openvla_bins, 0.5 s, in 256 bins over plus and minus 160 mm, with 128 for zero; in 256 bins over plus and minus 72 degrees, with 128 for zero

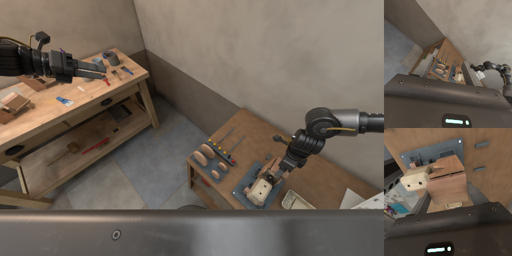R 410 180 641, 8 64 76, 70 -58 42, 83. L -318 -190 486, 74 -7 66, 67 0 -75, 70. Base. Head 0 55. Camera 1622, 0 -57 -82

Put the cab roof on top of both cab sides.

126 128 131 132 125 130 166 128 128 128 128 128 128 162 128 128 128 128 128
